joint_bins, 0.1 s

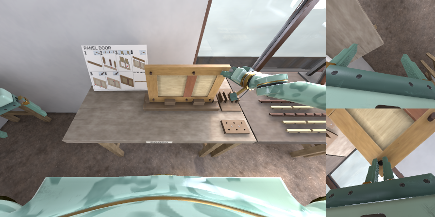R joints 84 71 -98 114 25 -32 115, 573 -305 263, 86 25 -44, 0 86 50, 12. L joints 109 102 -101 119 127 -115 100, 302 496 263, 0 0 -100, -71 70 -1, 108. Torso joints 385. Base. Head 0 55. Camera 122 0 611, 57 0 -82, 0 -100 0

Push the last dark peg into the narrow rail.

127 129 129 129 125 127 130 0 128 128 128 128 128 128 128 250 128 128 128 128 128 128
